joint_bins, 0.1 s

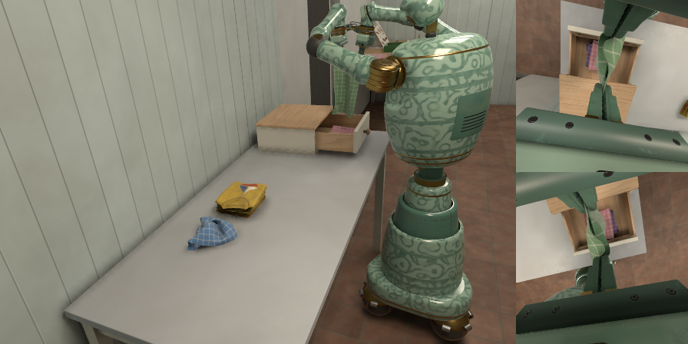R joints 119 12 -82 94 142 -113 87, 425 26 1204, 16 11 -98, 58 -81 0, 2. L joints 113 18 -80 76 159 -138 -32, 497 80 1201, -7 -4 -100, -56 83 0, 3. Torso joints 344. Base. Camera -997 1270 1558, 82 -38 -43, -46 -88 -9

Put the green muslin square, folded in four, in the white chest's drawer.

128 128 128 128 128 128 128 0 128 128 128 128 128 128 128 0 128 128 128 128
